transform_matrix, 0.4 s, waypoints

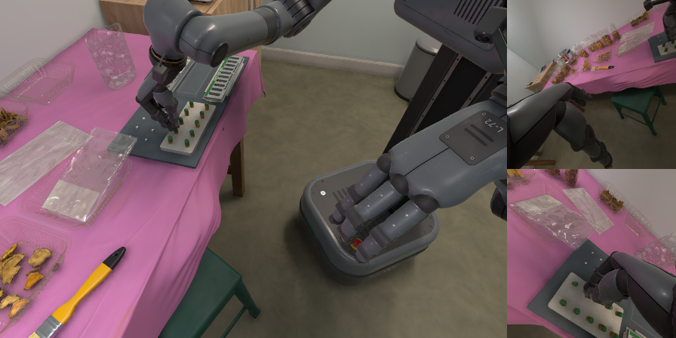R 642 -127 788, -23 17 -96, 78 -56 -29, 0, tips 16 42 123, 24 51 125, 6 50 124, -13 41 63. L 449 274 936, 0 0 -100, -100 0 0, 96, tips 17 13 122, 29 -106 123, 6 -107 125, -18 -107 121. Camera 651 367 1206, -24 -58 -78, -93 37 1
right matrix: 0.586 0.776 -0.234 0.642 0.810 -0.562 0.167 -0.127 -0.002 -0.287 -0.958 0.788; gripper: 0.000; thumb: 0.016 0.042 0.123; index: 0.024 0.051 0.125; middle: 0.006 0.050 0.124; ring: -0.013 0.041 0.063
left matrix: 0.000 -1.000 -0.001 0.449 -1.000 0.000 0.000 0.274 0.000 0.001 -1.000 0.936; gripper: 0.096; thumb: 0.017 0.013 0.122; index: 0.029 -0.106 0.123; middle: 0.006 -0.107 0.125; ring: -0.018 -0.107 0.121

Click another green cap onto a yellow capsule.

right matrix: 0.588 0.775 -0.230 0.640 0.809 -0.565 0.163 -0.127 -0.004 -0.282 -0.959 0.763; thumb: 0.017 0.048 0.122; index: 0.024 0.047 0.124; middle: 0.006 0.048 0.123; ring: -0.013 0.041 0.062
left matrix: -0.002 -1.000 -0.001 0.449 -1.000 0.002 0.000 0.274 0.000 0.001 -1.000 0.935
